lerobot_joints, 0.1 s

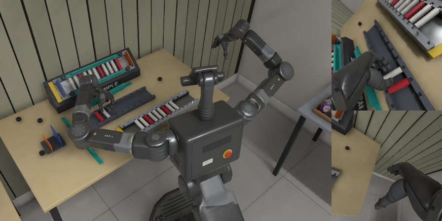R joints 120 71 -71 105 -94 94 -148, 474 -367 267, 0 0 -100, 100 0 0, 96, tips 15 -12 123, 21 106 124, 4 106 125, -13 107 122, -28 104 102. L joints 91 54 -74 83 103 -83 -49, 534 291 49, -5 21 -98, -21 95 22, 24, tips 15 -27 124, 24 -66 125, 6 -67 125, -10 -40 66, -22 -40 59. Torso joints 186. Base. Camera -657 584 1260, 61 -34 -71, -46 -89 3
{"right_j1.pos": 119.5, "right_j2.pos": 71.2, "right_j3.pos": -71.3, "right_j4.pos": 104.7, "right_j5.pos": -94.2, "right_j6.pos": 94.3, "right_j7.pos": -147.5, "right_grip.pos": 100, "right_thumb_x.pos": 15.0, "right_thumb_y.pos": -12.0, "right_thumb_z.pos": 123.1, "right_index_x.pos": 21.1, "right_index_y.pos": 105.6, "right_index_z.pos": 124.2, "right_middle_x.pos": 4.0, "right_middle_y.pos": 106.3, "right_middle_z.pos": 125.3, "right_ring_x.pos": -12.5, "right_ring_y.pos": 106.7, "right_ring_z.pos": 121.6, "right_little_x.pos": -28.1, "right_little_y.pos": 104.4, "right_little_z.pos": 102.2, "left_j1.pos": 91.4, "left_j2.pos": 54.1, "left_j3.pos": -73.8, "left_j4.pos": 83.4, "left_j5.pos": 103.0, "left_j6.pos": -83.3, "left_j7.pos": -49.0, "left_grip.pos": 25, "left_thumb_x.pos": 14.8, "left_thumb_y.pos": -27.3, "left_thumb_z.pos": 124.2, "left_index_x.pos": 24.0, "left_index_y.pos": -66.5, "left_index_z.pos": 125.0, "left_middle_x.pos": 6.3, "left_middle_y.pos": -66.8, "left_middle_z.pos": 125.1, "left_ring_x.pos": -10.0, "left_ring_y.pos": -40.0, "left_ring_z.pos": 65.9, "left_little_x.pos": -21.6, "left_little_y.pos": -39.5, "left_little_z.pos": 59.2, "t1.pos": 186.2, "forward.pos": 0.0, "left.pos": 0.0, "turn_left.pos": 0.0}

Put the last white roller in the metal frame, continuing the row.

{"right_j1.pos": 119.6, "right_j2.pos": 71.2, "right_j3.pos": -71.3, "right_j4.pos": 104.7, "right_j5.pos": -94.2, "right_j6.pos": 94.3, "right_j7.pos": -147.5, "right_grip.pos": 100, "right_thumb_x.pos": 14.9, "right_thumb_y.pos": -12.0, "right_thumb_z.pos": 123.1, "right_index_x.pos": 21.1, "right_index_y.pos": 105.6, "right_index_z.pos": 124.2, "right_middle_x.pos": 3.9, "right_middle_y.pos": 106.3, "right_middle_z.pos": 125.3, "right_ring_x.pos": -12.6, "right_ring_y.pos": 106.7, "right_ring_z.pos": 121.6, "right_little_x.pos": -28.2, "right_little_y.pos": 104.3, "right_little_z.pos": 102.2, "left_j1.pos": 91.5, "left_j2.pos": 54.0, "left_j3.pos": -73.8, "left_j4.pos": 83.6, "left_j5.pos": 102.8, "left_j6.pos": -83.2, "left_j7.pos": -48.7, "left_grip.pos": 25, "left_thumb_x.pos": 15.0, "left_thumb_y.pos": -27.6, "left_thumb_z.pos": 124.3, "left_index_x.pos": 24.0, "left_index_y.pos": -66.5, "left_index_z.pos": 125.0, "left_middle_x.pos": 6.3, "left_middle_y.pos": -66.6, "left_middle_z.pos": 125.2, "left_ring_x.pos": -10.0, "left_ring_y.pos": -40.5, "left_ring_z.pos": 66.2, "left_little_x.pos": -20.9, "left_little_y.pos": -39.7, "left_little_z.pos": 58.3, "t1.pos": 186.2, "forward.pos": -0.1, "left.pos": 0.1, "turn_left.pos": 0.0}
